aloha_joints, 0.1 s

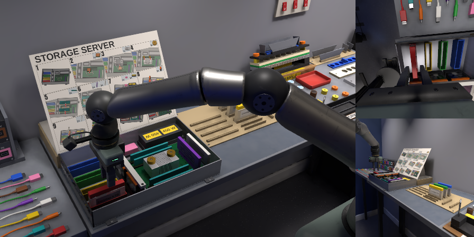R joints -48 56 1 54 -1 70 -41, 494 517 97, 1 0 -100, 100 0 1, 27. Torso joints 533. Camera -227 790 825, 68 -46 -57, -53 -85 4
[-0.844, 0.973, 0.017, 0.950, -0.019, 1.214, -0.708, 0.25, 0.533]

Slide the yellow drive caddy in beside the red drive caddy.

[-0.796, 0.885, 0.021, 1.065, -0.021, 1.190, -0.750, 0.25, 0.533]
